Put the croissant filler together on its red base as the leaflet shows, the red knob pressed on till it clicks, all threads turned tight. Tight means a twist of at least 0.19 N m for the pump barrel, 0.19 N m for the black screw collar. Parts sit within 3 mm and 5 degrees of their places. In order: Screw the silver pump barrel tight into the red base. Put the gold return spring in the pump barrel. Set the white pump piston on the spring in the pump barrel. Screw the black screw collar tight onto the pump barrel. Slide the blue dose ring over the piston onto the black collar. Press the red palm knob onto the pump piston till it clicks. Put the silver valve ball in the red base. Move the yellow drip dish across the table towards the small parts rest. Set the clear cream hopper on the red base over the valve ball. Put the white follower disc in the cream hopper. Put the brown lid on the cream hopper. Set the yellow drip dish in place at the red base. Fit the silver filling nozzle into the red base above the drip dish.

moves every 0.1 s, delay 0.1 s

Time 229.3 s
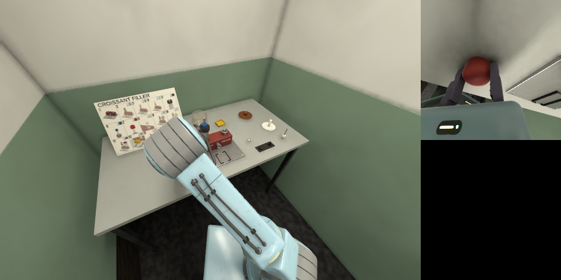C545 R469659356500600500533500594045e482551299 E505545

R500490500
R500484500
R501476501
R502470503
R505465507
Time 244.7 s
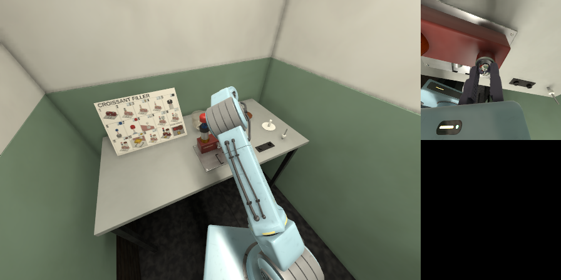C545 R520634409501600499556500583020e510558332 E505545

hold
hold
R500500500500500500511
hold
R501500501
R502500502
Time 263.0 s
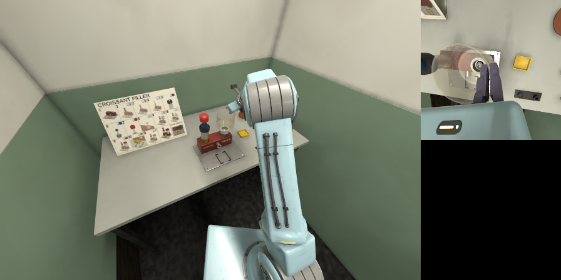C545 R527609416464585540575501566003e529539320 E505545

R500506499
R500506500
R500505500
R500505500
hold
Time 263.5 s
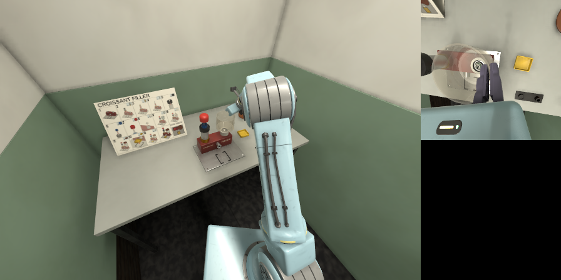C545 R527612416464585540575501566003e529539321 E505545

R500501500
hold
hold
R500501500500500500510
R500500500500500500509
R501500501
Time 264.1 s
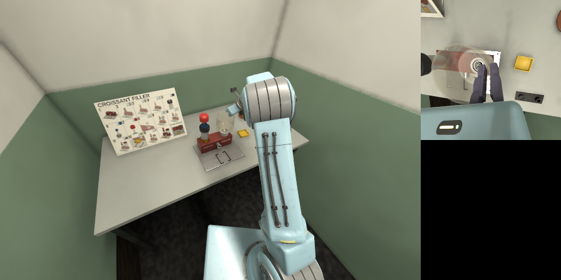C545 R527613416464585540575501566013e529540321 E505545

R502500502
hold
hold
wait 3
R500498500
R500495500
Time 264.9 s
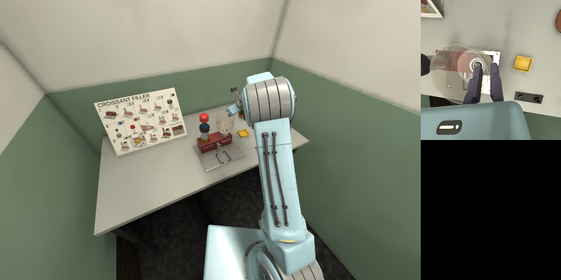C545 R527613416464585540575501566015e530540321 E505545

R501490500
R502485500
R505482502499501500500
R510483505499503500519
R520492508499505499500
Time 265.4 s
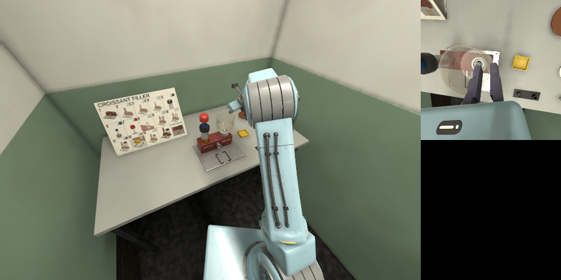C545 R528607417464585540575501566015e530539320 E505545

R530502511498508499500
R539512515498511498500
R543518517498512498500
R546521517497513498500
R547523517497513498500
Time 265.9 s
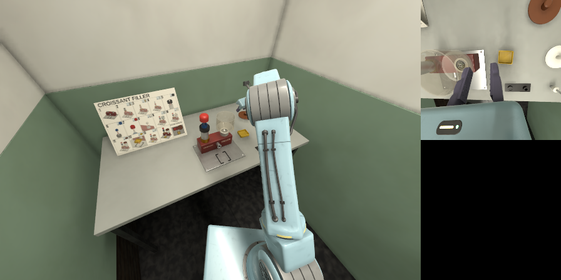C545 R543608423472587541584501555034e534544327 E505545

R547523517498513499500
R547523518498513499500
R548523518497513498500
R547523518497513498500
R547522517497513499500
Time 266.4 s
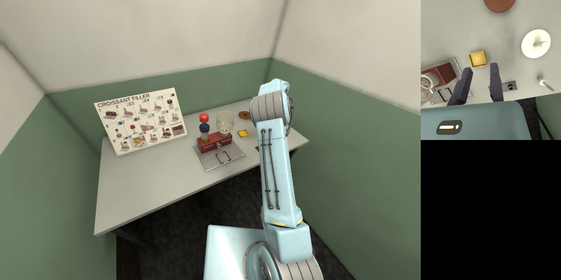C545 R571621433486590542595501530034e543558340 E505545

R547522517497513499500
R546522516498513499500
R542520515498512499500
R535516513498509499500
R526513510499507499500
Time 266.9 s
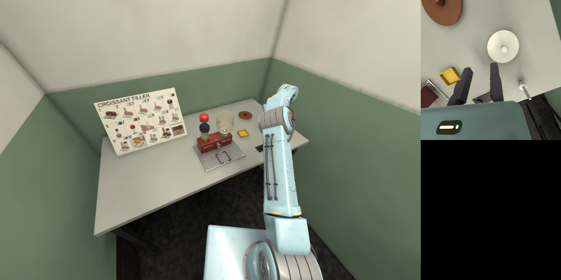C545 R596633442497592539600501507034e558578351 E505545

R515507506500504500500
R507503503500502500500
R503501501
hold
hold
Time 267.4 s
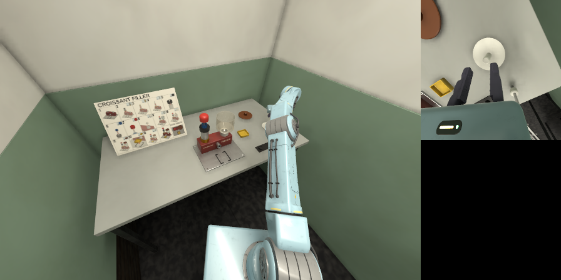C545 R603637445500593537600500499034e566587353 E505545

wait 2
R500503501
R499507501
R499515501500501500500
R498520502
R499521503
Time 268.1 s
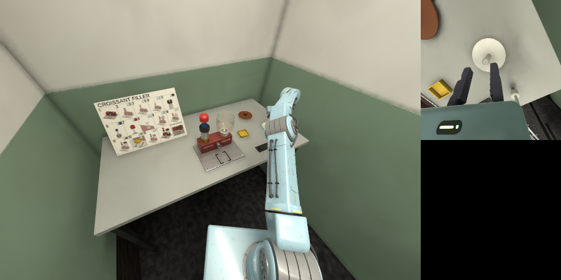C545 R603640445500593537600500499034e565589354 E505545

R500518503
R500512502
R500507501500500500488
R499501500
R498500500
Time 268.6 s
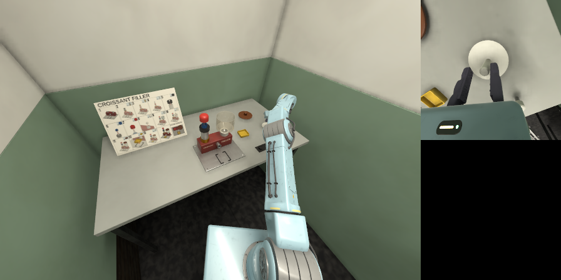C545 R603649447500593537600500498034e566593355 E505545

hold
R499500500
R500500500500500500478
hold
R500500500
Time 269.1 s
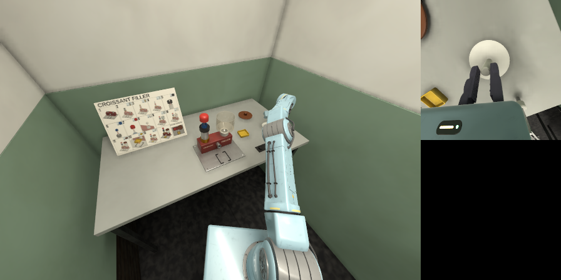C545 R602649447500593537600500498016e565593355 E505545

hold
hold
hold
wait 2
R500498500
R500495500
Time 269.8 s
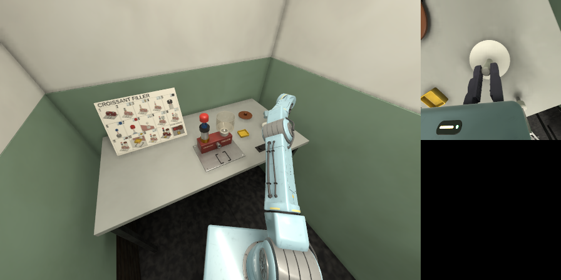C545 R602649447500593537600500498014e565593355 E505545

R500489500
R500482500
R496474498
R491469496500498500500
R482467492500497501500
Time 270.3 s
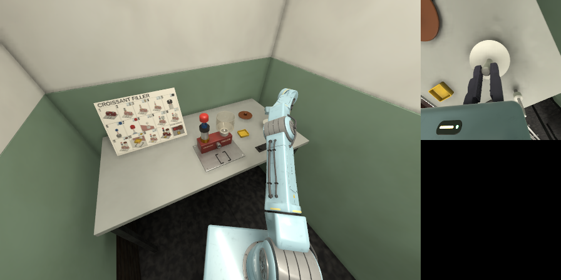C545 R602641446501593537600500498014e565589354 E505545

R475467488500496501500
R466467484500494500500
R460468482500493500500
R457469480499493500500e463463481
R457469480499493500500e465467480
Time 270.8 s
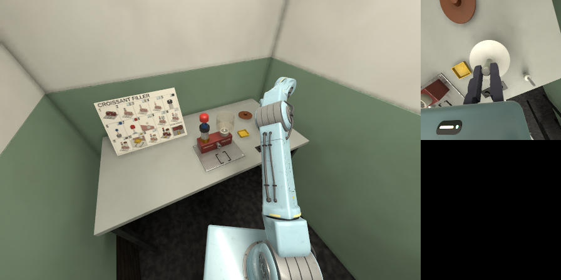C545 R584621438496593538600501509014e551569348 E505545

R456469480500493500500e469468477
R457469480500493500500
R456468480499493500500
R456468480499492500500
R457470480500492500500
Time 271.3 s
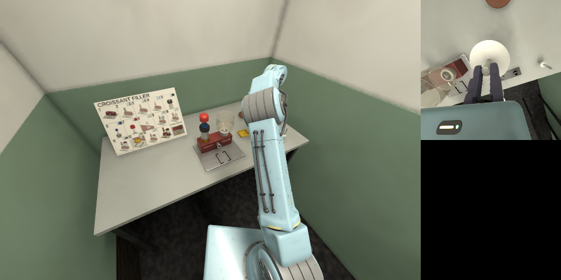C545 R560604427491593536597500523014e535552335 E505545

R457471480500493500500
R454476480500493500500
R454483480500493500500
R454492479499493500500
R455499479499493500500
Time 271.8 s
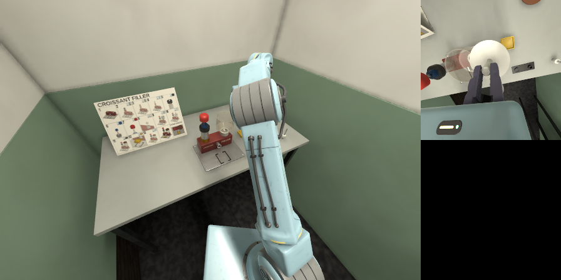C545 R538592417487593535594500535014e524540320 E505545

R461504483500494500500
R470505486500496500500
R482503491500498500500
R491501496
R496501499500499501500
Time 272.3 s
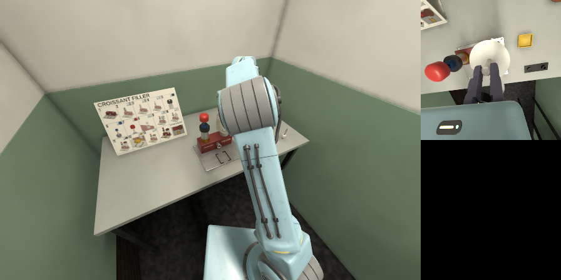C545 R520593408484593534590500543014e517536311 E505545

hold
hold
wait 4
R500502500500500499500
R501504500
R500507499
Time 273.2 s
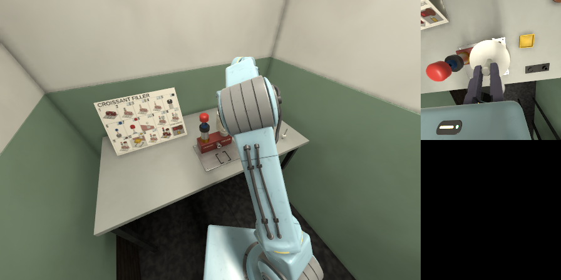C545 R519594408484593534590500544014e516536311 E505545

R500509499
R500509499499500499500
R501507500
R500504500500500500500
R500502500
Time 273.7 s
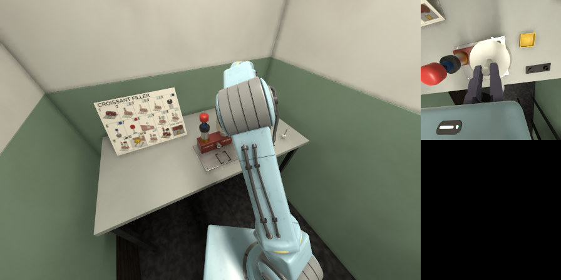C545 R519598408485593533590499544014e516537311 E505545

hold
hold
hold
R500500500
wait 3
R500502500
R500505500
R500512500
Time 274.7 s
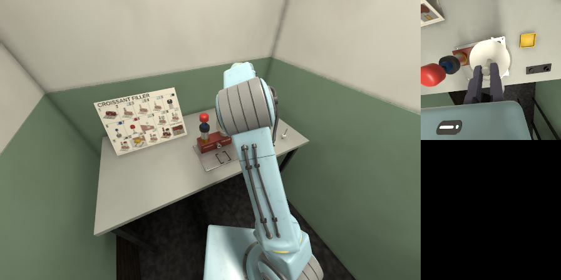C545 R519599408484593533590499544014e516537311 E505545

R500517500
R500521500
R500522500
R500522500
R500519500
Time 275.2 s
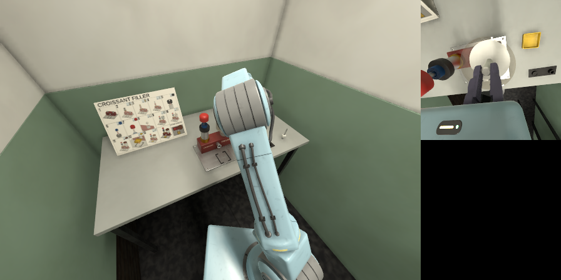C545 R519608408484593533590499544014e514539313 E505545

R500514500
R500510500
R499506500
hold
R500501500
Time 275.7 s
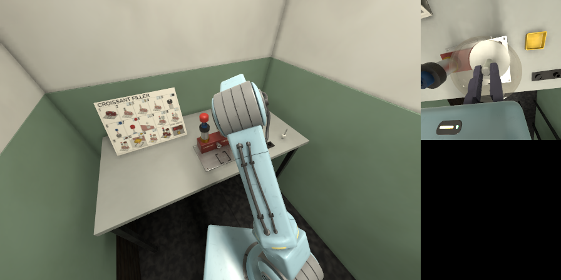C545 R519615408484593533590499544014e514540315 E505545

hold
hold
R500500500500500500511
hold
R502500501
R503500501
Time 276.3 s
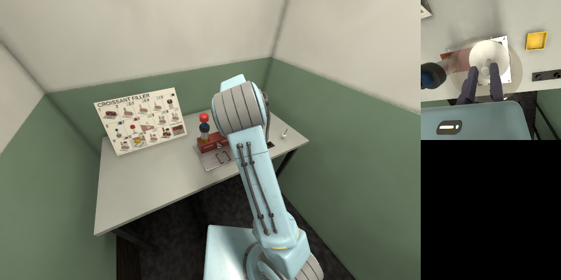C545 R519615408484593533590500544026e514540315 E505545

hold
hold
hold
R500498500
R500495500
R501489501
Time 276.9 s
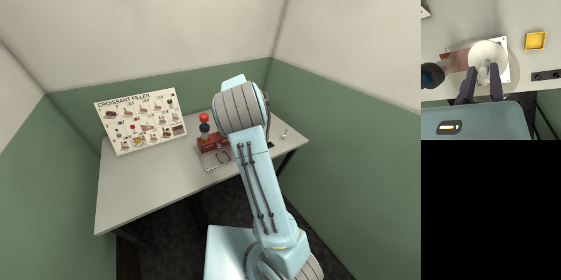C545 R520615408484593533590500544025e514540315 E505545

R502482503501500500516
R506476509502502501500
R511474516503503501500
R518479527505505502500
R523487535507506503500
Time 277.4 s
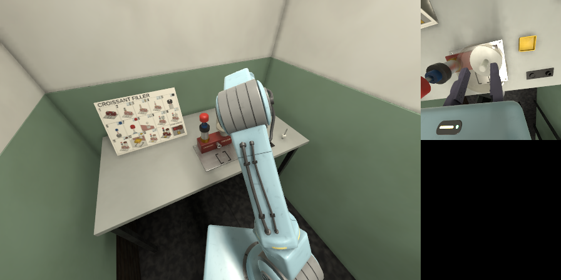C545 R523605412484592536591499542042e516539316 E505545

R526501540509508503500
R527512541510508503500
R528523542511509503500
R529530542511509503500
R527533540512509502500
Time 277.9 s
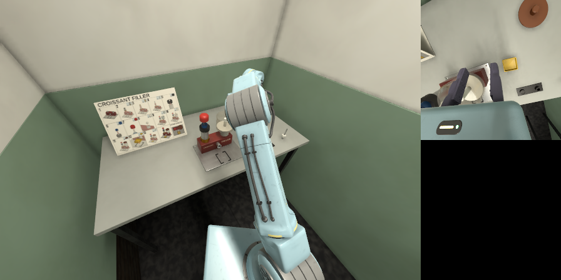C545 R537607433486584552596499528041e523549329 E505545

R527534540512509502500
R528534541512509502500
R528535541512509502500
R528534540512509501500
R528533540512509500500
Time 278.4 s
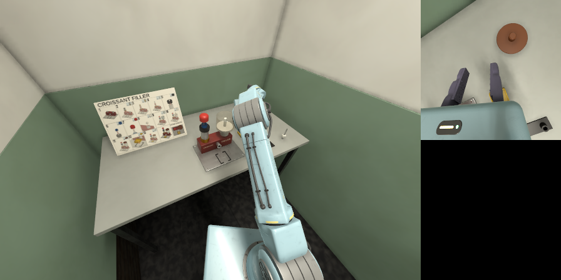C545 R551625455493571570599499511041e531566344 E505545

R528532540512509500500
R526529538511509500500
R522521532509507500500
R517515525507505500500
R511508515504503500500
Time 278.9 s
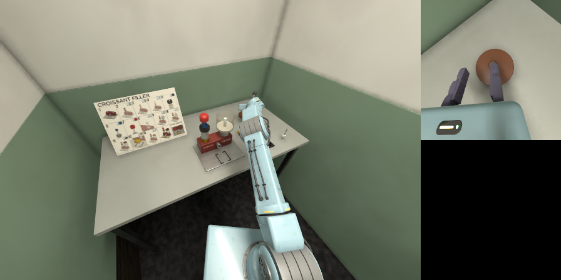C545 R566640475504556583600499495041e542592356 E505545

R505505509502501500500
hold
hold
hold
hold
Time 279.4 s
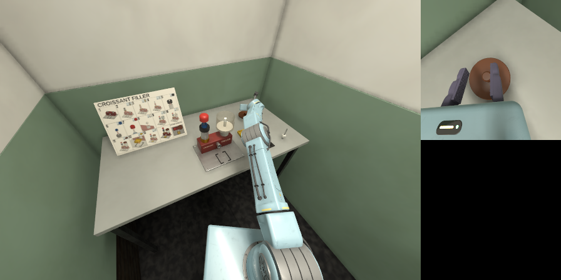C545 R569643480506553585600500492041e546601358 E505545

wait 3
R499503499
R499508499
R498516498
R499522498
R499521498
